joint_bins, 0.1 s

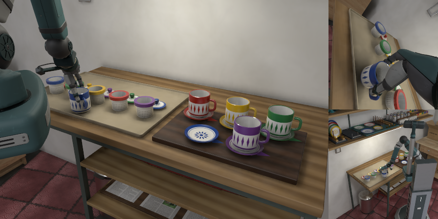R joints -64 36 129 -24 -17, 265 424 78, 18 -4 -98, 22 98 0, 86, tips 15 -5 124, 21 94 127, 4 98 125. Torso joints 734. Base. Camera 162 -597 484, 37 82 -44, 91 -41 0

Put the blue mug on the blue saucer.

128 128 128 128 128 237 128 128 128 128 129 127 128 128 128 128 128 128 128
